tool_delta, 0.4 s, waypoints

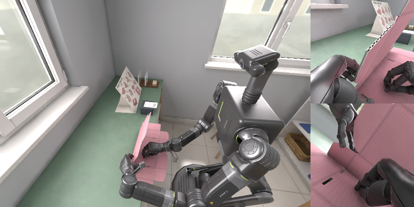R -42 859 543, -67 74 -8, -73 -68 -9, 0, tips 12 49 121, 22 49 125, 3 53 126, -13 47 121, -28 49 109. L -94 795 468, 34 75 56, 70 19 -69, 52, tips 15 -13 124, 21 -79 125, 4 -80 126, -12 -81 122, -27 -83 109. Base. Camera 1611, 2 61 79, 100 -3 0

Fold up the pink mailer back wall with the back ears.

R500494506502500500500t503499500i500496498m501495498r500499500l500500500 L501510511488484529499t500500500i501500500m500500500r500500500l500500500 B500500500
